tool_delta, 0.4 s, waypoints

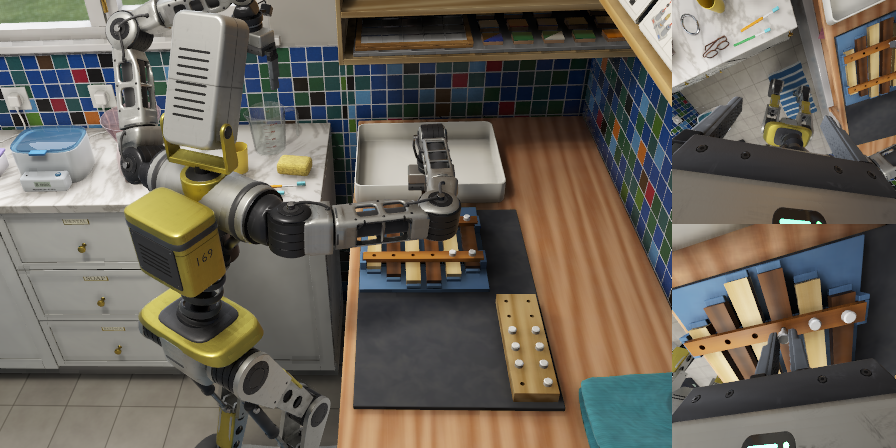R 178 1048 1434, 0 100 0, 100 0 -6, 14. L -228 705 1515, 0 100 0, 79 0 -62, 110. Base. Camera 1132, -3 60 80, 100 6 0

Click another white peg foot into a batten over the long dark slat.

R500501519500500500486 L500500500 B500500500
